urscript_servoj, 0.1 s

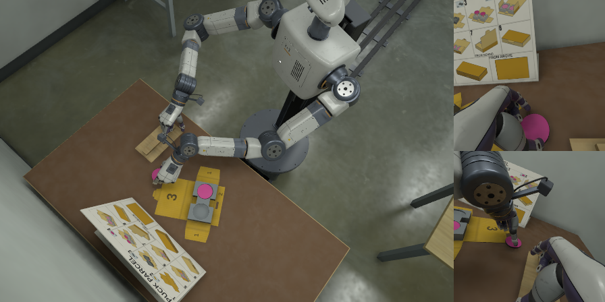R joints 57 40 -63 99 39 -48 55, 646 -89 71, 19 36 -91, 95 17 26, 62, tips 15 -6 124, 15 99 125, 6 44 74, -10 40 66, -21 39 59. L joints 60 -1 -45 50 9 -64 81, 784 12 30, 25 -36 -90, -83 -56 0, 35, tips 15 -12 125, 15 -80 125, 6 -44 73, -10 -40 65, -21 -39 59. Torso joints 676. Base. Camera 880 485 1360, -27 -28 -92, -82 58 7
servoj([0.9895, 0.6951, -1.1055, 1.7333, 0.6850, -0.8352, 0.9545]) # right
rq_move(90) # right
set_thumb([0.015, -0.006, 0.124]) # right
set_index([0.015, 0.099, 0.125]) # right
set_middle([0.006, 0.044, 0.074]) # right
set_ring([-0.010, 0.040, 0.066]) # right
set_little([-0.021, 0.039, 0.059]) # right
servoj([1.0430, -0.0247, -0.7787, 0.8656, 0.1540, -1.1188, 1.4202]) # left
rq_move(162) # left
set_thumb([0.015, -0.012, 0.125]) # left
set_index([0.015, -0.080, 0.125]) # left
set_middle([0.006, -0.044, 0.073]) # left
set_ring([-0.010, -0.040, 0.065]) # left
set_little([-0.021, -0.039, 0.059]) # left
set_torso([0.676])
set_base([0.000, 0.000, 0.0000])

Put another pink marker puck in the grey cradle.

rq_move(91) # right
set_thumb([0.015, -0.005, 0.124]) # right
set_little([-0.021, 0.039, 0.060]) # right
servoj([1.0326, -0.0302, -0.7810, 0.8450, 0.1445, -1.0939, 1.4257]) # left
rq_move(154) # left
set_thumb([0.015, -0.010, 0.125]) # left
set_index([0.015, -0.082, 0.125]) # left
set_middle([0.006, -0.044, 0.074]) # left
set_little([-0.021, -0.039, 0.060]) # left
set_base([0.000, 0.000, 0.0002])
